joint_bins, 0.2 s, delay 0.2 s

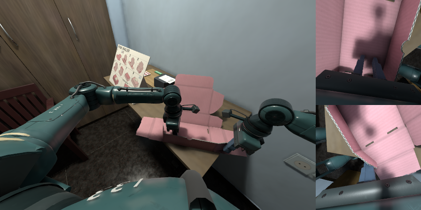R joints 69 56 -73 118 88 -88 -16, 379 -186 35, -7 19 -98, 97 -23 -11, 0. L joints 77 26 -85 104 81 -82 -12, 415 23 16, 1 -18 -98, -100 -2 0, 24. Torso joints 367. Base. Camera 108 23 439, 73 21 -65, 28 -96 0

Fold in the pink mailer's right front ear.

129 113 127 125 122 129 139 1 128 128 128 128 128 128 128 55 128 128 128 128
